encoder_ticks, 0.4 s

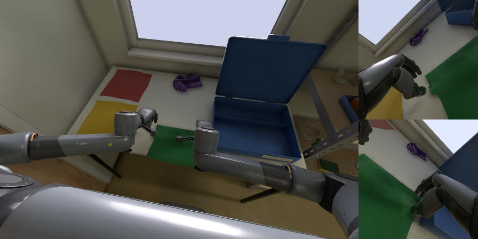R joints 33 38 -78 115 0 -81 89, 455 -21 860, 3 -3 -100, 100 0 3, 36, tips 17 21 124, 26 73 125, 6 73 125, -15 73 121. L joints 19 72 -65 123 2 -50 83, 473 205 866, 6 -1 -100, -100 8 -6, 36, tips 17 -20 124, 26 -73 125, 6 -73 125, -15 -73 121. Torso joints 735. Base. Head 10 56. Camera 120 12 1477, 55 10 -83, 17 -99 0
2420,2478,1162,3351,2048,1123,3055,36,17,21,124,26,73,125,6,73,125,-15,73,121,2269,2862,1303,3451,2074,1479,2989,36,17,-20,124,26,-73,125,6,-73,125,-15,-73,121,735,0,0,2048,2161,2686

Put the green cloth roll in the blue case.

2416,2474,1165,3307,2061,1163,3047,36,17,21,124,26,73,125,6,72,124,-15,73,121,2284,2794,1273,3418,2085,1402,3011,36,17,-20,124,26,-73,125,6,-73,125,-15,-73,121,734,0,0,2048,2160,2686
